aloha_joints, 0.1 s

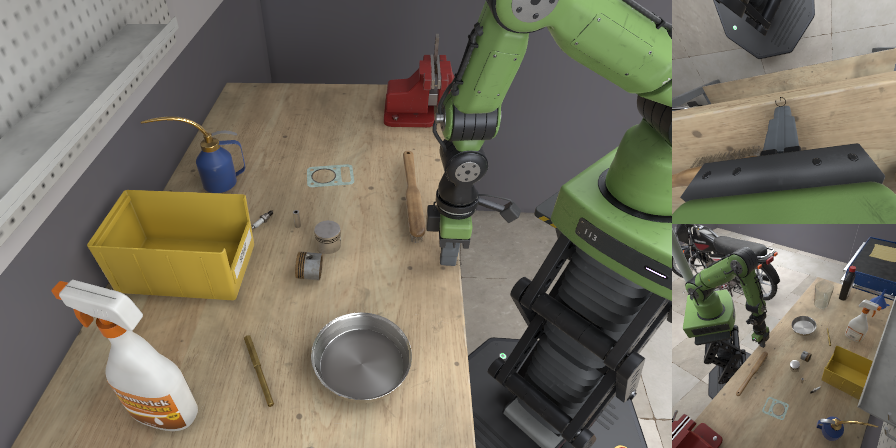R joints 34 51 -7 129 -5 1 7, 261 -191 12, 0 0 -100, 71 71 0, 0. Torso joints 340. Camera 791 198 687, -43 -60 -68, -79 62 -5
[0.595, 0.888, -0.115, 2.250, -0.087, 0.009, 0.119, 0.00, 0.340]

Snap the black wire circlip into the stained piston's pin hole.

[0.595, 0.888, -0.115, 2.256, -0.087, 0.004, 0.119, 0.00, 0.340]
